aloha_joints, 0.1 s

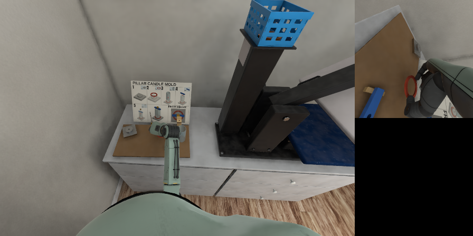R joints 26 10 104 25 -72 -79, 635 -184 53, 37 -40 -84, 73 68 0, 34, tips 21 21 133, 21 94 135, 8 53 81, -14 49 73. Torso joints 597. Base. Camera 99 -35 815, 59 -29 -75, -44 -90 0
[0.449, 0.166, 1.807, 0.438, -1.250, -1.374, 0.29, 0.021, 0.021, 0.133, 0.021, 0.094, 0.135, 0.008, 0.053, 0.081, -0.014, 0.049, 0.073, 0.597, 0.000, 0.000, 0.000]

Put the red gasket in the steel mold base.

[0.383, 0.222, 1.790, 0.465, -1.305, -1.398, 0.16, 0.021, 0.030, 0.131, 0.023, 0.082, 0.132, 0.008, 0.053, 0.079, -0.014, 0.050, 0.071, 0.597, 0.000, 0.000, 0.000]
